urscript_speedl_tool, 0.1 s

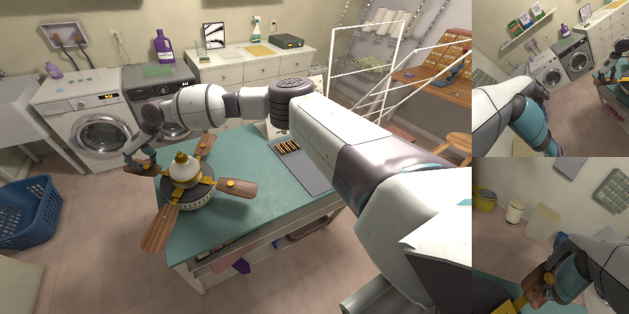R -380 563 497, 0 100 1, -97 0 -25, 30, tips 21 33 153, 34 83 155, 9 83 154. L -592 128 60, 0 100 0, 42 0 -91, 119, tips 21 14 152, 30 -130 154, 6 -130 154. Base. Head -25 46. Camera 687, 0 72 69, 100 0 0

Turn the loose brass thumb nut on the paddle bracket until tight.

speedl(in_tool([-0.005, 0.000, 0.000, 0.04, -0.01, -1.37]), a=5) # right
rq_move(191) # right
set_thumb([0.000, 0.000, 0.000]) # right
set_index([0.000, 0.000, 0.000]) # right
set_middle([0.000, 0.000, 0.000]) # right
speedl(in_tool([0.000, 0.000, 0.000, 0.00, 0.00, 0.00]), a=5) # left
rq_move(0) # left
set_thumb([0.000, 0.000, 0.000]) # left
set_index([0.000, 0.000, 0.000]) # left
set_middle([0.000, 0.000, 0.000]) # left
set_base([0.000, 0.000, 0.00])
set_head([0.00, 0.00])
